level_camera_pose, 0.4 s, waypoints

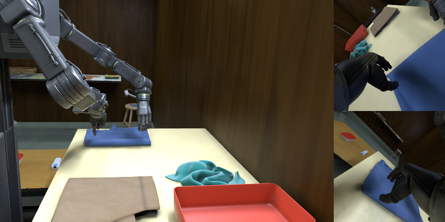R -296 377 1190, -3 99 17, -16 -17 97, 45, tips 13 10 105, 17 68 105, 3 68 106, -10 69 102, -23 71 92. L -106 369 1249, -3 99 13, -16 -13 98, 39, tips 13 -16 104, 17 -66 105, 3 -68 105, -11 -70 102, -23 -71 92. Base. Camera 454, 1 23 97, 100 -4 0
R426594548497599517484483597045t500500500i500500500m500500500r500500500l500500500 L474592562497599513484487598039t500500500i500500500m500500500r500500500l500500500 B500500500

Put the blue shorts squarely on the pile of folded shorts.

R427594548497599517484483597045r500501500 L478594556497598517484483597046t500506500i500497500 B501500499
